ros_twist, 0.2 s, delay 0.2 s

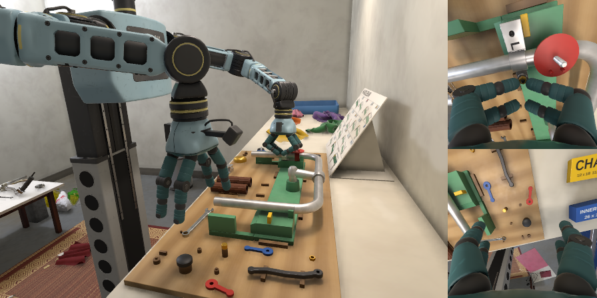R 397 -376 164, -1 0 -100, -26 -96 0, 112, tips 19 -66 131, 19 66 131, -19 66 131, -19 -66 131. L 484 150 74, -2 -10 -99, 97 -23 0, 7, tips 19 12 109, 19 -11 109, -19 -11 109, -19 11 109. Base. Camera 585 -776 364, -31 91 -26, 95 30 -6

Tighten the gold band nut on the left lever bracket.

right_twist: {linear: {x: 0.000, y: 0.000, z: 0.000}, angular: {x: 0.00, y: 0.00, z: 0.00}}
right_gripper: {position: 0.112}
right_thumb: {thumb_x: 0.000, thumb_y: 0.000, thumb_z: 0.000}
right_index: {index_x: 0.000, index_y: 0.000, index_z: 0.000}
right_middle: {middle_x: 0.000, middle_y: 0.000, middle_z: 0.000}
right_ring: {ring_x: 0.000, ring_y: 0.000, ring_z: 0.000}
left_twist: {linear: {x: 0.000, y: 0.000, z: 0.000}, angular: {x: 0.00, y: 0.00, z: 0.00}}
left_gripper: {position: 0.007}
left_thumb: {thumb_x: 0.000, thumb_y: 0.000, thumb_z: 0.000}
left_index: {index_x: 0.000, index_y: 0.000, index_z: 0.000}
left_middle: {middle_x: 0.000, middle_y: 0.000, middle_z: 0.000}
left_ring: {ring_x: 0.000, ring_y: 0.000, ring_z: 0.000}
cmd_vel: {linear: {x: 0.000, y: 0.000}, angular: {z: 0.00}}
